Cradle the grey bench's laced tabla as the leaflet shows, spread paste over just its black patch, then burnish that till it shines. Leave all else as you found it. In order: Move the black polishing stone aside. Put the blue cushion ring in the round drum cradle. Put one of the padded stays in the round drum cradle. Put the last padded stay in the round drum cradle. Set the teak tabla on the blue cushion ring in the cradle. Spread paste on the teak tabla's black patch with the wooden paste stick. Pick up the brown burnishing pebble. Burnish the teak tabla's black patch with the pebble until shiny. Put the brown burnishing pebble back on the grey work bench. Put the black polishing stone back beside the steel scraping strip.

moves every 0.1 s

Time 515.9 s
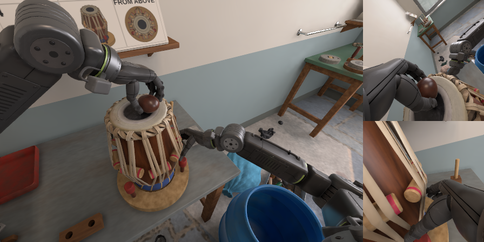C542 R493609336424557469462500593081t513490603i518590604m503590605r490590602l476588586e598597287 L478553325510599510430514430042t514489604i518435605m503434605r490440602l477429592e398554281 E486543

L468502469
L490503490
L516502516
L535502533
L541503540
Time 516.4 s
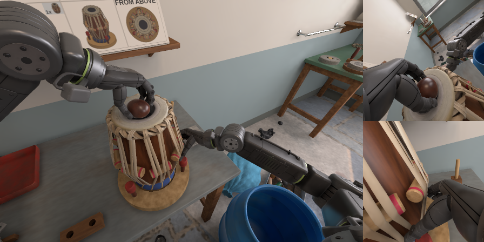C542 R494609336424557469462500593081t513490603i518590604m503590605r490590602l476588586e598597288 L477553323510599510430514430042t514489604i518435605m503434605r490441602l477429592e397554280 E486543

L525503523
L495502493
L468502468
L453502454t500467490
L464502465
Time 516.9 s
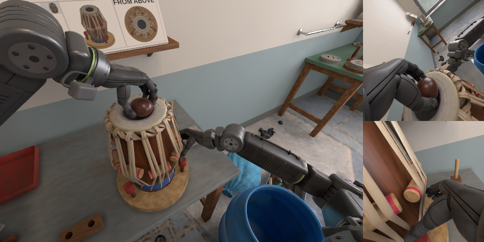C542 R493609336424557469462500593081t513490603i518590604m503590605r490590602l476588586e598597287 L474553321511599511430515430042t514489604i518435605m503434605r490441602l477429592e394554278 E486543

L493502493
L523502522
L541503540
L538503536
L519502516
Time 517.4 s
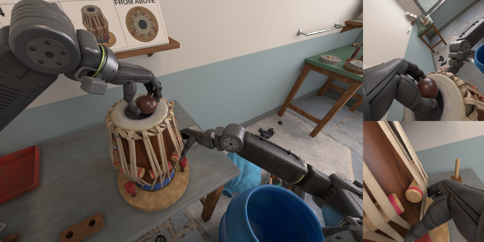C542 R493609336424557469462500593081t513490603i518590604m503590605r490590602l476588586e598597288 L480553327510599509430514430042t514490604i517435605m503435605r490441602l477429592e400553283 E486543

L493502492
L470502471
L463502464
L469502469
L490502490
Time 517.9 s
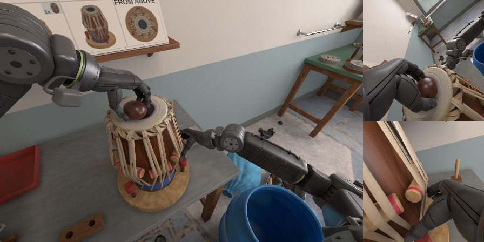C542 R494609336424557469462500593081t513490603i518590604m503590605r490590602l476588586e598597288 L472553319511599511430515430042t513489604i517435605m503434605r490441602l477429592e393555276 E486543

L515502514
L526502525
L521503520
L511503509
hold
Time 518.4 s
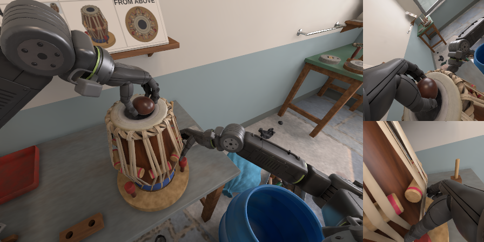C542 R493609336424557469462500593081t513490603i518590604m503590605r490590602l476588586e598597288 L478553324510599510430514430042t513490604i517436605m503435605r490441602l477429592e398554281 E486543

Lt500466491i500518496m500511498
hold
L492502491
L475502475
L473502472
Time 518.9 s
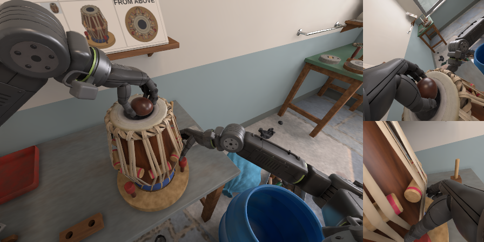C542 R493609336424557469462500593081t513490603i518590604m503590605r490590602l476588586e598597287 L475553322510599510430515430042t512489604i519435605m503434605r490440602l477429592e395554278 E486543

L485502485
L510502509
L531502531t503466491m501512497
L537502536
L529502527
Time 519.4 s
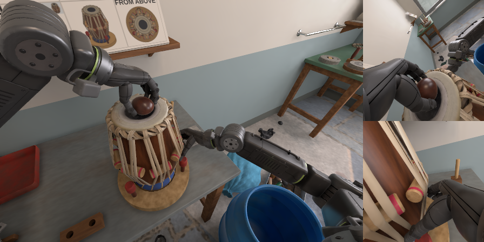C542 R494609336424557469462500593081t513490603i518590604m503590605r490590602l476588586e598597288 L477553324510599510430514430042t512490604i519436605m503434605r490440602l477429592e399554282 E486543

L507502505
L481502480
L464502465
L458502459
L476502476t504466491i498519496
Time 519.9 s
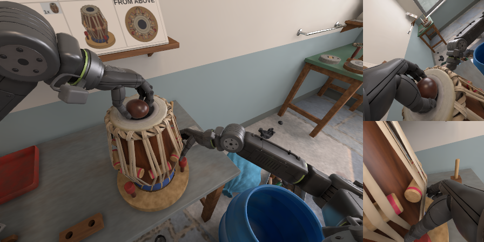C542 R494609336424557469462500593081t513490603i518590604m503590605r490590602l476588586e598597288 L473553320511599511430515430042t512489604i519435605m503434605r490440602l477429592e393555276 E486543

L506502505
L532502531
L547502546
L536502534
L509502506
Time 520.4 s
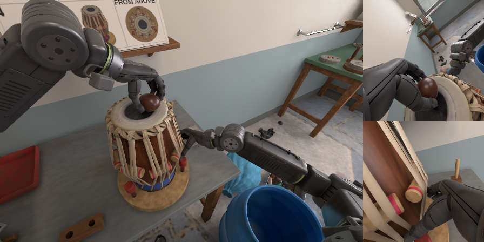C542 R493609336424557469462500593081t513490603i518590604m503590605r490590602l476588586e598597287 L482553329510599509430514430042t514490605i518435605m503435605r490441602l477429592e402553284 E486543

L479502478
L460502460
L461502462
L478502478
L503502503
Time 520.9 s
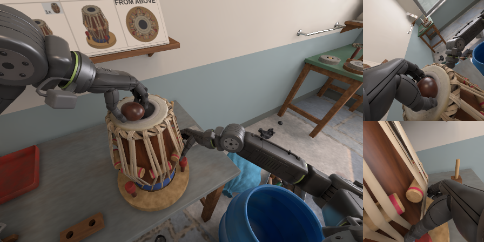C542 R494609336424557469462500593081t513490603i518590604m503590605r490590602l476588586e599597288 L472553319511599511430515430042t514489605i518435606m503434605r490440602l477429592e392555276 E486543

L526502525t500467490i499520495
L537502535
L536502533
L516502514
L488502487
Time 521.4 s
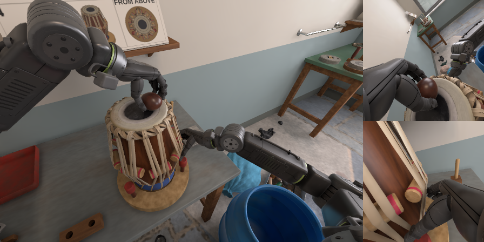C542 R493609336424557469462500593081t513490603i518590604m503590605r490590602l476588586e598597287 L482553329510599509430514430042t513490604i518436605m503435605r490441602l477429592e402553284 E486543

L464502465
L452502453
hold
L498502497
L528502527
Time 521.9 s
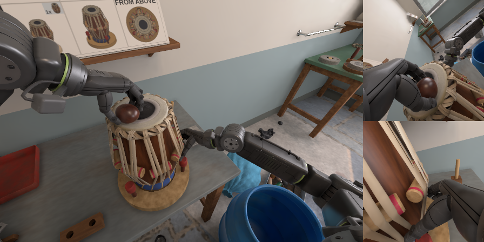C542 R494609336424557469462500593081t513490603i518590604m503590605r490590602l476588586e599597288 L470553317511599511430515430042t513489604i518435605m503434605r490440602l477429592e391555275 E486543

L545502544
L539502537
L518502516
L491502490
L469502469
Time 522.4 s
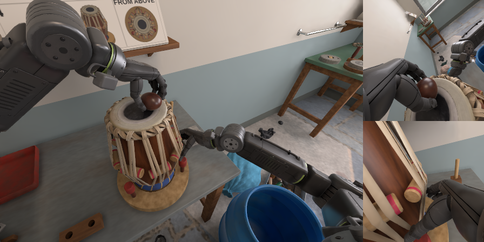C542 R493609336424557469462500593081t513490603i518590604m503590605r490590602l476588586e598597287 L480553328510599510430514430042t513489604i518435605m503434605r490440602l477429592e401553283 E486543

L462502463
L468501468
L489501489
L516502515
L536502535
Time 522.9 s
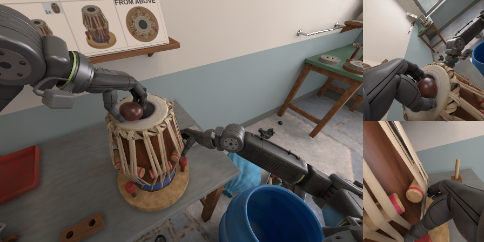C542 R494609336424557469462500593081t513490603i518590604m503590605r490590602l476588586e598597288 L471553319511599511430515430042t513489604i518435605m503434605r490440602l477429592e393555277 E486543

L546502545
L531502529
L500502498
L470502469
L453501454
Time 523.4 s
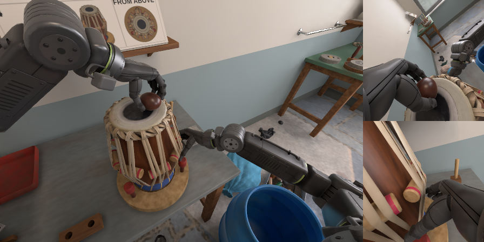C542 R493609336424557469462500593081t513490603i518590604m503590605r490590602l476588586e598597287 L481553328510599510430514430042t513489604i518435605m503434605r490440602l477429592e399554282 E486543

L461502461
L484502484
L512502511
L533502532
L538502537
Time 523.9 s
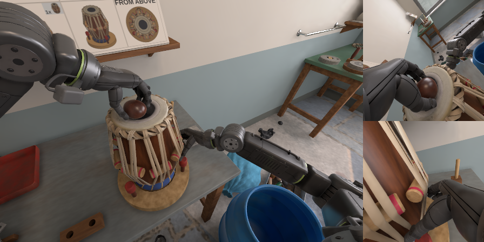C542 R494609336424557469462500593081t513490603i518590604m503590605r490590602l476588586e598597288 L475553323510599510430515430042t513489604i518435605m503434605r490440602l477429592e396554279 E486543

L531502529
L510502508
L483502482
L463501464
L453502454
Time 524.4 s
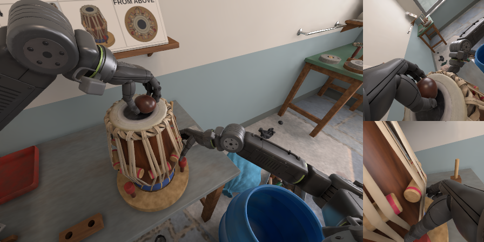C542 R493609336424557469462500593081t513490603i518590604m503590605r490590602l476588586e598597287 L476553324510599510430514430042t513489604i518435605m503434605r490440602l477429592e396554280 E486543

L469501469
L501501500
L531502529
L547502545
L539502537
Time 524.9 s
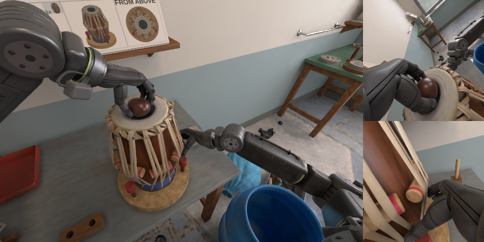C542 R494609336424557469462500593081t513489603i518590604m503590605r490590602l476588586e598597288 L477553325510599510430514430042t513489604i518435605m503434605r490440602l477429592e398554281 E486543

L516502514
L489502488
L468501468
L462502462
L467502468
